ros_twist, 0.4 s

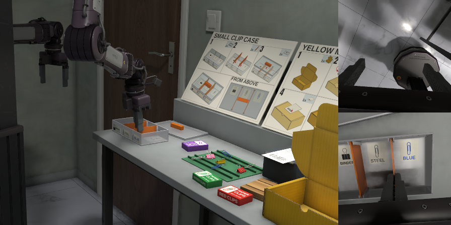R 348 -193 843, 13 -6 -99, -42 -91 0, 1. L 431 279 932, 0 0 -100, 0 -100 0, 110. Base. Camera -912 -1031 1274, 84 48 -24, 50 -86 4

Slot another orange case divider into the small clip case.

right_twist: {linear: {x: 0.001, y: 0.000, z: 0.000}, angular: {x: 0.00, y: 0.00, z: 0.00}}
right_gripper: {position: 0.014}
left_twist: {linear: {x: 0.000, y: 0.000, z: 0.000}, angular: {x: 0.00, y: 0.00, z: 0.00}}
left_gripper: {position: 0.110}
cmd_vel: {linear: {x: 0.000, y: 0.000}, angular: {z: 0.000}}
